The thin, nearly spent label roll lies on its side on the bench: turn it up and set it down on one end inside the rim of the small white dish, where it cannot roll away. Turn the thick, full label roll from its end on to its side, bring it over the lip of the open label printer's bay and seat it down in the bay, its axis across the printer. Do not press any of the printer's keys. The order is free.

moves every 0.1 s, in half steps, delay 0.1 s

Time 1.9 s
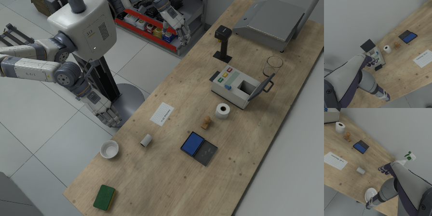C560 R432692355500600500580500439096t515488623i521606624m504606625r487607622l472604602e331637383 L503676439500600500420500560096t515512623i521394624m504394625r487393622l472396602e503661528

hold
Lm500502500
Li498500500m500519499r500511501l500502501
Li496500500m500544485r500542494l502524507
Li495500500m501554462r502563467l506554496
Lm502539457r503549448l507560468
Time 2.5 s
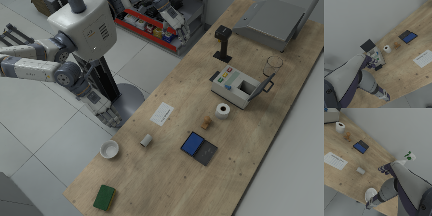C560 R432692355500600500580500439096t515488623i521606624m504606625r487607622l472604602e331637383 L503676439500600500420500560091t515512623i519395624m504418622r487412622l472404606e503661528

Li498500500m502516471r502521458l505536455
Ll501510466
Lm500501494
Lm500500495r500500498l500498495
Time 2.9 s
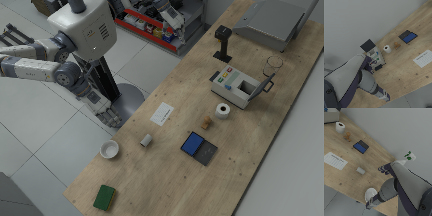C560 R432692355500600500580500439096t515488623i521606624m504606625r487607622l472604602e331637383 L503676439500600500420500560072t515512623i515395624m506456579r490461570l478462564e503661528

Lr500500498l500499497 B501500496
Lr500500498l501500498 B504500485
Lr500500498 B509500471
B513500457
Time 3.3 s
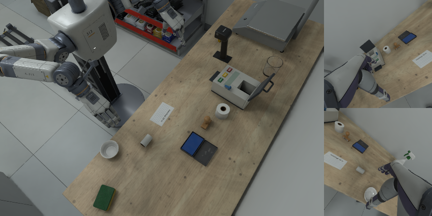C560 R429692353500600500578500437096t515488623i521606624m504606625r487607622l472604602e327637383 L502676435500600500422500563072t515512623i515394624m506456574r490461568l479461560e506661522

B516501445
Lr500499499 B519502436
B521502430
B521503427
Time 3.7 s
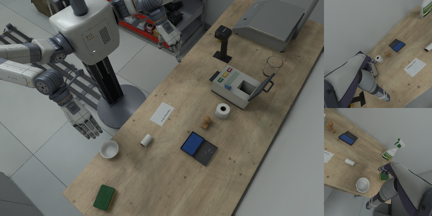C560 R409692341500600500566500425096t515488623i521606624m504606625r487607622l472604602e313637390 L495676410500600500434500575072t515512623i515394624m506456574r490460567l479461560e514661493

B521505428
B519506433
B517506440
B513505450
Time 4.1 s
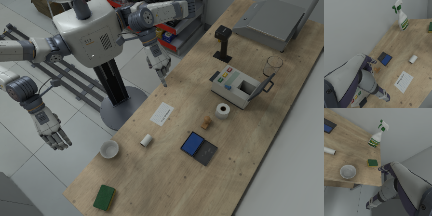C560 R383692333500600500548500413096t515488623i521606624m504606625r487607622l472604602e300637401 L481676382500600500452500587072t515512623i515394624m506456574r490460566l479461560e518661460

B510505462
B506503476
B503501490
hold
